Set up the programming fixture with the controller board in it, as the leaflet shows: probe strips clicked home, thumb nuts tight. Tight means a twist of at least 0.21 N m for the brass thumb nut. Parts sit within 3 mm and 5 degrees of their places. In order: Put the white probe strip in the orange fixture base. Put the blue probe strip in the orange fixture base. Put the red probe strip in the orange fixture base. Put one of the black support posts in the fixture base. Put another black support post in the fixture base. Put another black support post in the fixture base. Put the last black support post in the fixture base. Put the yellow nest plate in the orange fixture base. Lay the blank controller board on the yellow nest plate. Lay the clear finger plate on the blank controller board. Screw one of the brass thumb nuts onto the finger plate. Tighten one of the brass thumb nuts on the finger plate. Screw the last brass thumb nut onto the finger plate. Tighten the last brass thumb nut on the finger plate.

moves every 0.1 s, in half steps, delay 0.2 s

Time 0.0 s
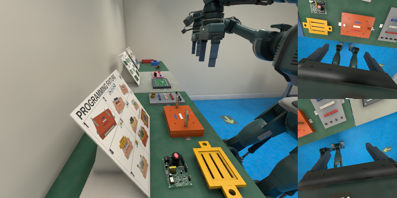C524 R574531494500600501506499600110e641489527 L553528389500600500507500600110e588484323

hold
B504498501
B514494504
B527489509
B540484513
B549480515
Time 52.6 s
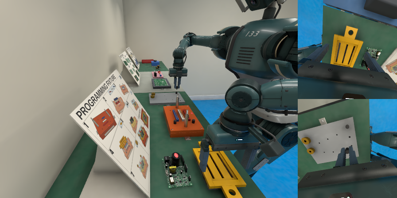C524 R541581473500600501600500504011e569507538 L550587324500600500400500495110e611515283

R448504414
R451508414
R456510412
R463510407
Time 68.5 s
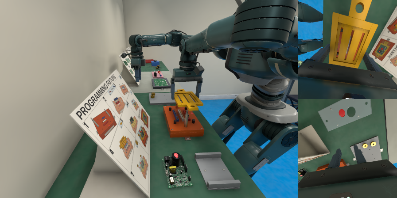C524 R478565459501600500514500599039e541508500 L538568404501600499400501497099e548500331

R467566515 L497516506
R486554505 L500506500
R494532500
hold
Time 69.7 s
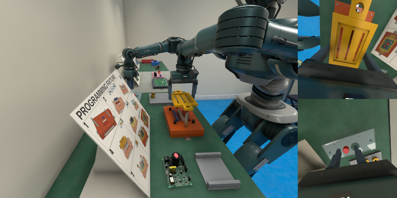C524 R469580463500600500514500599039e538517493 L537572407500600500400500497099e546502334

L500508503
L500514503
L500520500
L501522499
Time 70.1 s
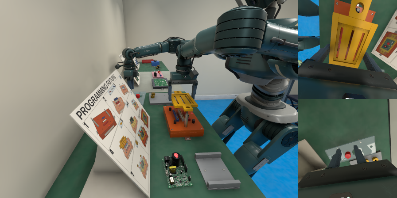C524 R469580463500600500514500599039e538517493 L537573408500600500400500497099e546502334

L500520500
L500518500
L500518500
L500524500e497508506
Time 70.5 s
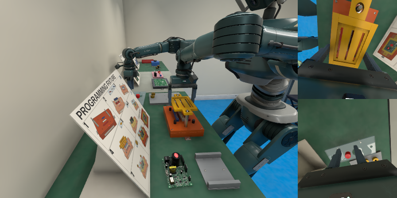C524 R469580463500600500514500599039e538517493 L537578408501600500400501497099e545505335

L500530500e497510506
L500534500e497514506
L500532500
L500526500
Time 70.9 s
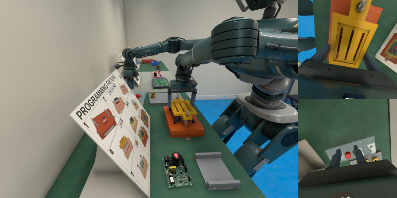C524 R469580463500600500514500599039e538517493 L537585408500600500400500497099e545508336

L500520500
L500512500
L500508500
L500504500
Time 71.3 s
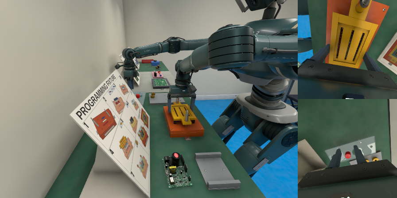C524 R469580463500600500514500599039e538517493 L537590408500600500400500497099e544510337

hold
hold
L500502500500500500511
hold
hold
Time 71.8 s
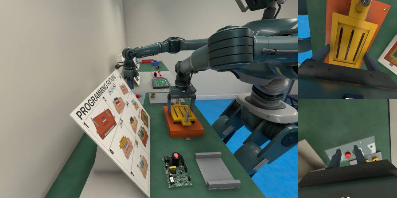C524 R469580463500600500514500599039e538517493 L537590408500600500400500497100e544511337

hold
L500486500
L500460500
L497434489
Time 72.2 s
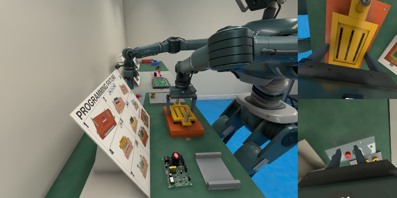C524 R469580463500600500514500599039e538517493 L537590408500600500400500497110e544511337

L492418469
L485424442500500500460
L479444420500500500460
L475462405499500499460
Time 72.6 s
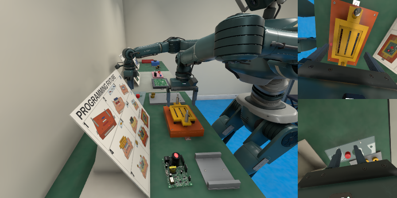C524 R469580463500600500514500599039e538517493 L536575403500600500400500497110e548502328

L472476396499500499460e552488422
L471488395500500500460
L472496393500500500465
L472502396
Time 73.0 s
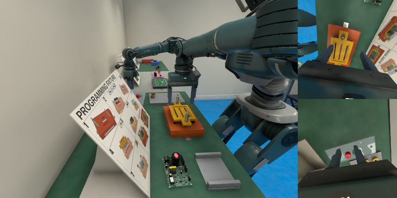C524 R469580463500600500514500599039e538517493 L531568382500600500400500497074e560500311

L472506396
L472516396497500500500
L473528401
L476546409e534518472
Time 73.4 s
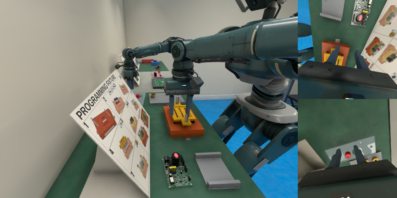C524 R469580463500600500514500599039e538517493 L525568362501600501400501497044e569503302

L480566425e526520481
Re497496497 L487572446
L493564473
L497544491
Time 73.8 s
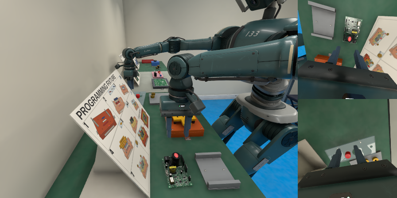C524 R470580463500600500514500599039e538517493 L520580341501600500400501497044e577509295

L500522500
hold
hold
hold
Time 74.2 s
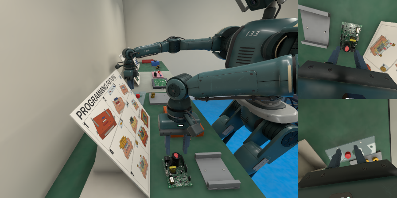C524 R469580463500600500514500599039e538516493 L520588339501600500400501497044e576510295

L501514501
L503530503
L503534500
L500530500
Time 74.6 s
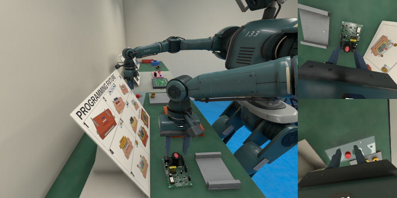C524 R469580463500600500514500599039e538516493 L520591340501600500400500497044e576511296

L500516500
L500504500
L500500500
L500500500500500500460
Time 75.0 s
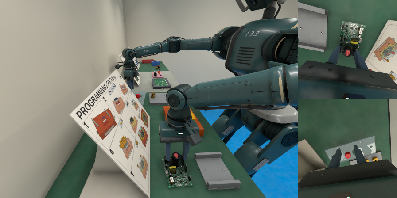C524 R469580463500600500514500599039e538516493 L520595340500600500400500497044e575513296

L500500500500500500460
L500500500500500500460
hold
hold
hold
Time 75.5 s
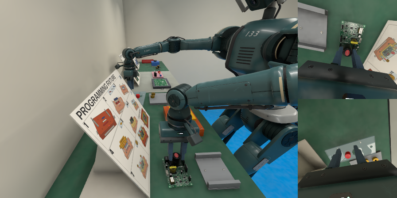C524 R469580463500600500514500599039e538516493 L520595340500600500400500497027e575513296

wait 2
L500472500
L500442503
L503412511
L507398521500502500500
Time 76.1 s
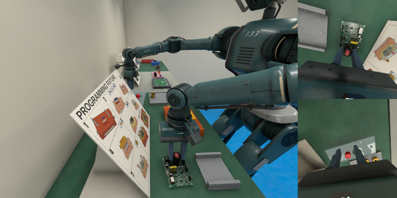C524 R469580463500600500514500599039e538516493 L520593340501600500400501497027e575512296

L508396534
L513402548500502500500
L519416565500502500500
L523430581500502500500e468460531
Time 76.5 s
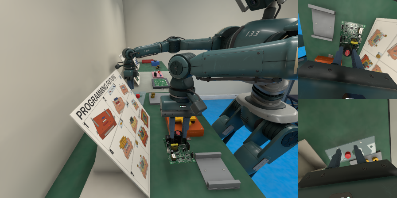C524 R469580463500600500514500599039e538516493 L522570345500600500400500498027e577504296

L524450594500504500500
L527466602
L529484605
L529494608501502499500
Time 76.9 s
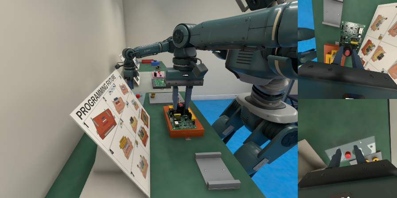C524 R469580463500600500514500599039e538516493 L526556364500600499400500500027e568497304

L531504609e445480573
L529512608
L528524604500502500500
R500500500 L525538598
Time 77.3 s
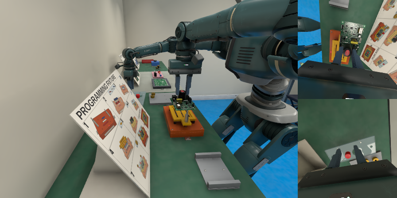C524 R469580463500600500514500599039e538516493 L533556387500600499400500501027e556493319

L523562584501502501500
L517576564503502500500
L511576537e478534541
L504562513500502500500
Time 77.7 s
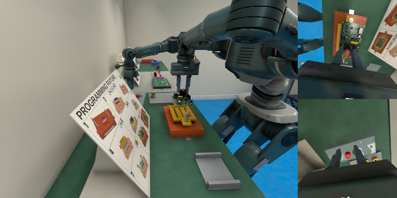C524 R469580463500600500514500599039e538516493 L537564405500600499400500502027e548496332

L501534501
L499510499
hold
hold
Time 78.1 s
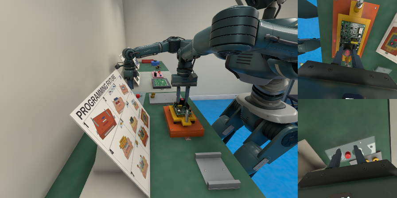C524 R469580463500600500514500599039e538516493 L539577410500600499400501504027e545502338

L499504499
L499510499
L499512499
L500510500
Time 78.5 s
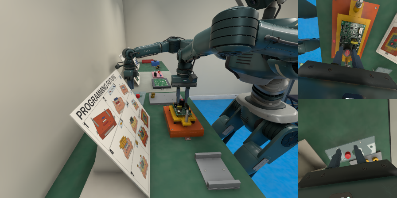C524 R469580463500600500514500599039e538516493 L539578410500600499400500504027e545502338

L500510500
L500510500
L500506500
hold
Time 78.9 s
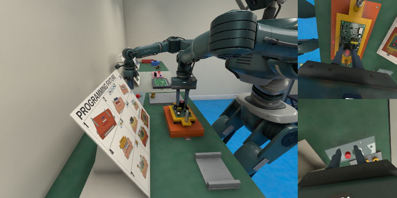C524 R469580463500600500514500599039e538516493 L539580410500600499400500504027e545503338

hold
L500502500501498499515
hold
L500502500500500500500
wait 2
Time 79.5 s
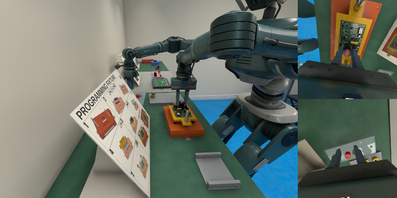C524 R469580463500600500514500599039e538516493 L538581410501600500400501503027e544504338

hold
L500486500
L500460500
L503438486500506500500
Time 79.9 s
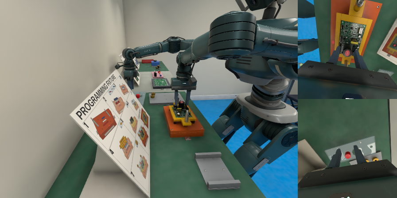C524 R469580463500600500514500599039e538516493 L539581410501600499400501503042e545503338

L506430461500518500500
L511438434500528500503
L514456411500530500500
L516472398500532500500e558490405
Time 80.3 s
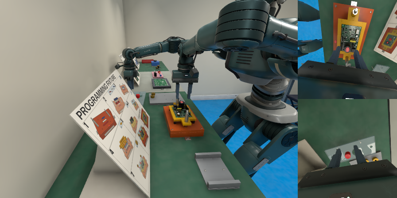C524 R469580463500600500514500599039e538516493 L539568404500600500401500512042e549497329

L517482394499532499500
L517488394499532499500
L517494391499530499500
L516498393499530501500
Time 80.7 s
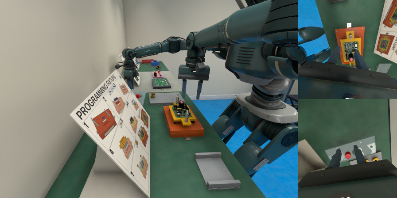C524 R469580463500600500514500599039e538516493 L543562385500600500405500532045e560496313

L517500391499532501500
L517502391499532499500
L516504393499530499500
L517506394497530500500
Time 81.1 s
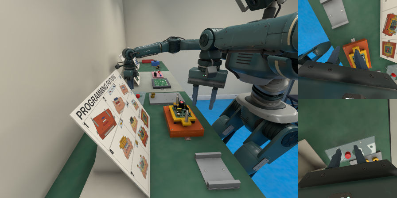C524 R469580463500600500514500599039e538516493 L547561362500600500416499554045e580502294

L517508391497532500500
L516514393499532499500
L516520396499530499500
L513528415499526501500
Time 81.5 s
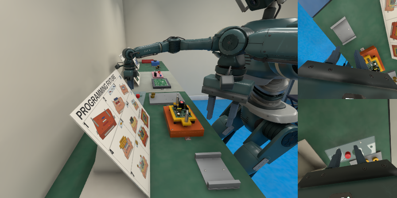C524 R469580463500600500514500599039e538516493 L551562336500600500433500574045e608511284

L507536449499518501500
L502532476499510499500
L502516493499504499500
hold
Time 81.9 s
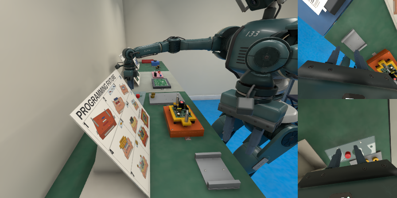C524 R469580463500600500514500599039e538516493 L553569321500600501446499584045e619515283

L500500500
hold
B504501500
B516502501
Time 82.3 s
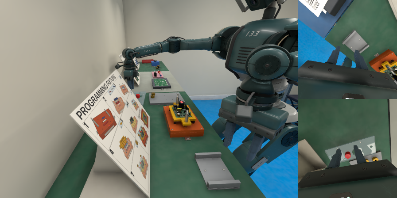C524 R469580463500600500514500599039e538516493 L554570321500600500447500585045e619515283

B530503502
B536504502
B530504502
B514502501
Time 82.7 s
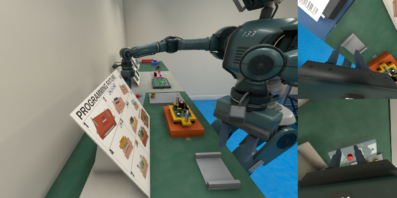C524 R461580461499600500514500599039e528516491 L546570319500600500446500584045e609515281

hold
hold
hold
hold
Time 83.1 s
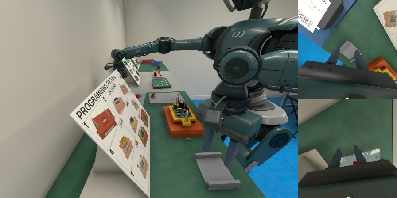C524 R455580460500600500514500599039e524516490 L540570318500600500446500584045e606515281

hold
hold
R516492499
R535484496
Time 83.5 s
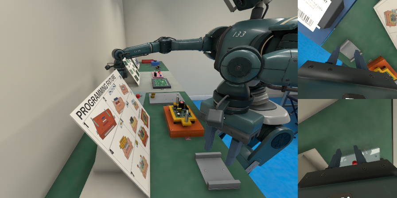C524 R455580460500600500514500599039e524516490 L540570318500600500446500584045e606515281

R561486497
R582494496
R586506494500500500500
R579518493
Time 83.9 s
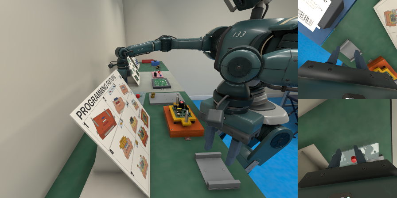C524 R462577459499600500514500599039e527514499 L540570318500600500446500584045e606515281

R551528495
R523530498
R507520499
hold
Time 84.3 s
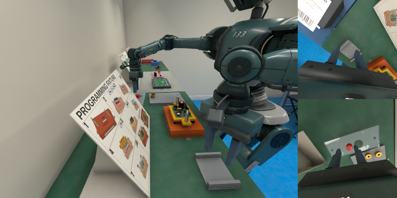C524 R478581458498600501514500599039e532513510 L540570318500600500446500584045e606515281

hold
hold
R503516506
R506530509
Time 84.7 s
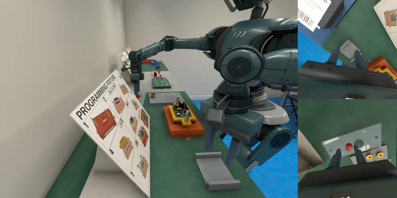C524 R478583458499600500514500599039e532515511 L540570318500600500446500584045e606515281

R504538507
R501536501
R501524499
hold
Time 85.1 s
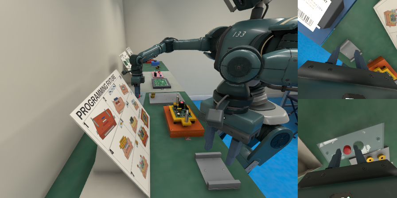C524 R479590459499600500514500599039e532518511 L540570318500600500446500584045e606515281

hold
R500498500500500500460
hold
hold
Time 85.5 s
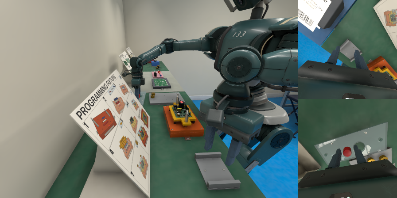C524 R479591459499600500514500599039e532518511 L540570318500600500446500584045e606515281

hold
hold
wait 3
R500476500
R501448499
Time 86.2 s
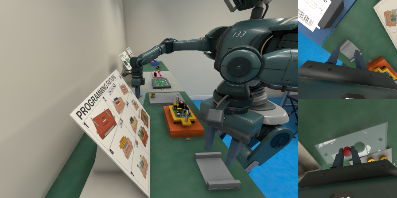C524 R479591459499600500514500599023e532518511 L540570318500600500446500584045e606515281

R507420493500498500500
R516406488
R524402476500496500500e503446500
R533410468e501450496
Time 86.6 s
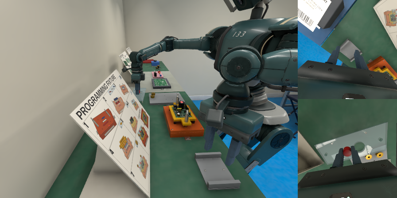C524 R480579458499600500513500599023e533512513 L540570318500600500446500584045e606515281

R545420454501496499500
R552434444
R560450436500498500500
R566462430500498500500
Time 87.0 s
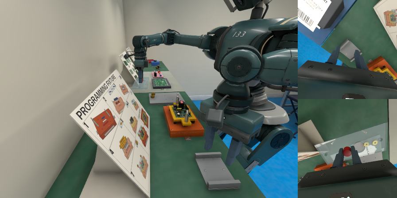C524 R488560450499600501510500599023e533502511 L540570318500600500446500584045e606515281

R571476429500496500500
R571486426
R572494425
R572500425499496499500
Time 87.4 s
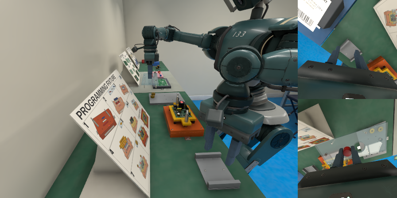C524 R503553435498600501509499600023e530498504 L540570318500600500446500584045e606515281

R572504425e483486442
R569508428500496500500
R569514428
R569524428
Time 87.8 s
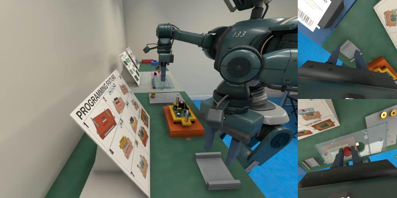C524 R519553419499600500507500600023e527496492 L540570318500600500446500584045e606515281

R562538432499498499500
R553552443499496499500
R533554465
R516548485500498500500
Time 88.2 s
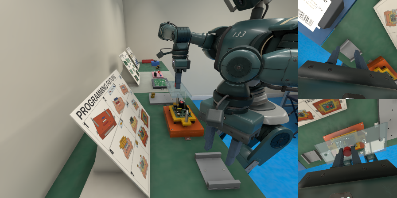C524 R533560403499600500505500600023e524498477 L540570318500600500446500584045e606515281

R503528497
hold
hold
hold
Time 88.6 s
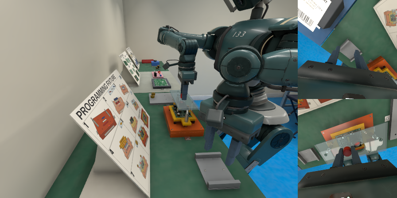C524 R536568400499600500503500600023e523502474 L540570318500600500446500584045e606515281

R500500500
R499504499499500499500
R499508499
R500510500
R500512500
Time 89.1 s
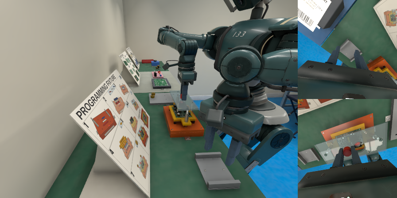C524 R536569400499600500504500600023e523503474 L540570318500600500446500584045e606515281

R501512499
R500510500
R500510500
R500510500
